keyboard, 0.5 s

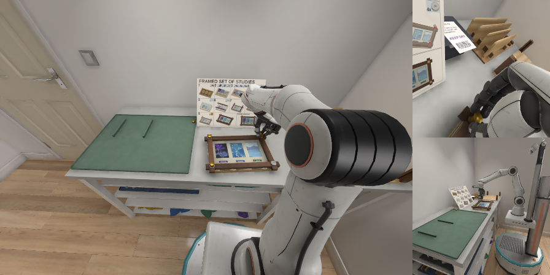R 318 540 573, 0 100 -1, 96 0 29, 16, tips 21 46 176, 34 81 179, 9 84 178, -14 57 94, -30 56 84. Base. Camera 609, 0 71 71, 100 0 0

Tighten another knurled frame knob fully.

> d1 e11 x16 thumb 2 14 -5 index -2 -5 -4 middle -1 -8 -4 ring 0 0 -8 little 1 1 -7
